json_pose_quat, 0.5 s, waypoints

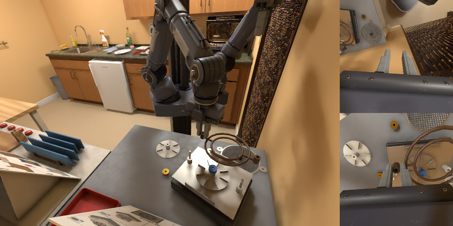R 507 -104 173, 0 0 -100, 80 61 0, 15. L 353 159 453, 0 0 -100, -61 79 0, 24. Base. Camera 884 -286 539, -82 15 -56, 23 97 -6
{"right": {"position": [0.507, -0.104, 0.173], "rotation": [0.002, 0.444, 0.896, -0.001], "gripper": 0.015}, "left": {"position": [0.353, 0.159, 0.453], "rotation": [0.001, 0.321, -0.947, -0.002], "gripper": 0.024}, "base": [0.000, 0.000, 0.000]}

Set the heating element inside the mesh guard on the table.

{"right": {"position": [0.459, -0.005, 0.128], "rotation": [0.002, 0.444, 0.896, 0.002], "gripper": 0.000}, "left": {"position": [0.354, 0.159, 0.453]}}
